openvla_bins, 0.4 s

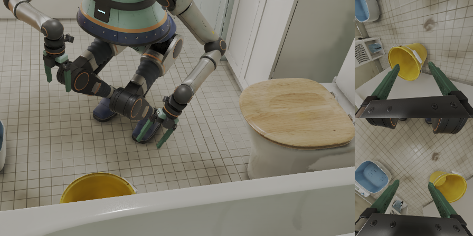R -436 -127 1504, -11 73 67, 85 42 -32, 80. L -105 89 1535, -55 76 36, 78 31 54, 80. Camera 1527, 11 -73 -67

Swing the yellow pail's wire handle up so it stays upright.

128 128 128 128 128 128 255 113 171 144 129 74 121 255
